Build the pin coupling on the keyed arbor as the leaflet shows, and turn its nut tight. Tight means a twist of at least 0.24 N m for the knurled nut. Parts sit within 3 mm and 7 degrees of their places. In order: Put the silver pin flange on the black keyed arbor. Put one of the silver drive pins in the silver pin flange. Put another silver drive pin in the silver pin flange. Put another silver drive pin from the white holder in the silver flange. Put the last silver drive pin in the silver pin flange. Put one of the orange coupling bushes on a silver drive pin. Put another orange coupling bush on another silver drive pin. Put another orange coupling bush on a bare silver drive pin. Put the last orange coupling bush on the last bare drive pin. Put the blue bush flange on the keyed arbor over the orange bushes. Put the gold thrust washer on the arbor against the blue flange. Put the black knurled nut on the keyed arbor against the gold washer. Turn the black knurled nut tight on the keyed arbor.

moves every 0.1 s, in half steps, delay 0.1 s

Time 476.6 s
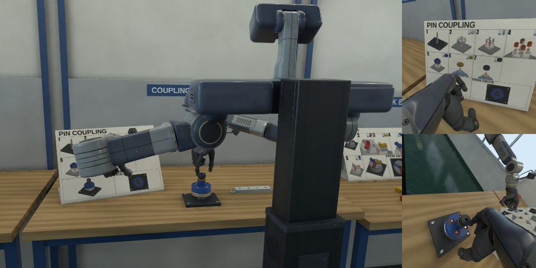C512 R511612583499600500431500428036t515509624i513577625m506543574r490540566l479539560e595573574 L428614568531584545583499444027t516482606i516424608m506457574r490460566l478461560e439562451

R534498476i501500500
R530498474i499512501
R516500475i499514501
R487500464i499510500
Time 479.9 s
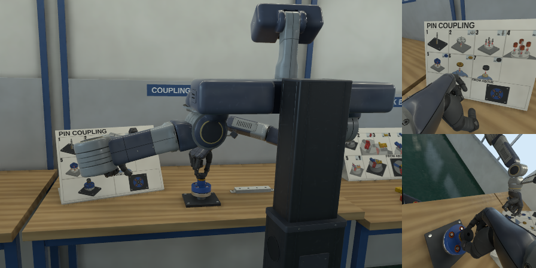C512 R507613572499600499428499430015t514525624i515567625m506544565r490541558l479540553e596576573 L428613567531584545583500444027t516482606i516424608m506457574r490460566l478461560e440562450

R504498499500570502500
R504498499500572502500t504529490i505469488m500501499r500501499l500501499e544514498
R504498499500572500500t504528490i506470488r500502499
R504498499500570500500
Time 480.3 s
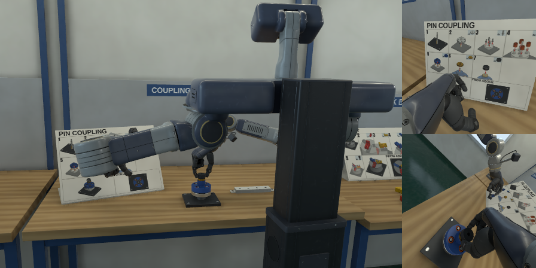C512 R507613573498600500404498474015t514526624i516568626m506545563r490542556l478541551e607580572 L428613567531584545583500444027t516482606i516424608m506457574r490460566l478461560e440562450

R504498499500570502500t506529490i503468487
R504498499500572500500t505528490i506469488
R504498499500572500500
R504498499500572500500e469502497
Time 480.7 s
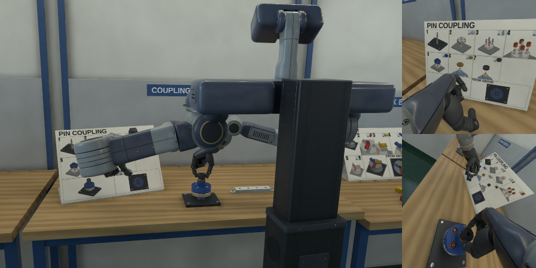C512 R507613572498600500404498526015t513526624i516568625m506545563r490544556l478542551e609582571 L428613567531584545583500444027t516482606i516424608m506457574r490460566l478461560e440562450

R506498499500572500500t506527491i506470489
R506498499502572500500
R506498499502572500500t506526491i505471489
R506498499500572498500i505472489e433494490
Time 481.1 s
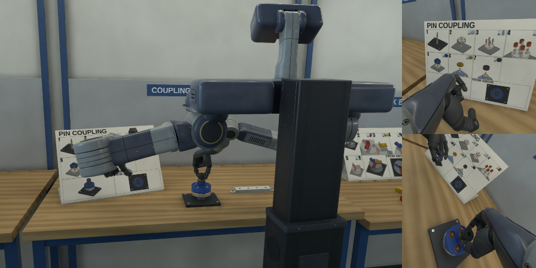C512 R507613572498600502430498572015t513526624i514568625m506545563r490544556l478542551e601583570 L428613567531584545583500444027t516482606i516424608m506457574r490460566l478461560e440562451

R506498499500572498500t507525492i505472490
R506498499500560498500t509525492i505473490
R508498497500532498500
Rt512525492
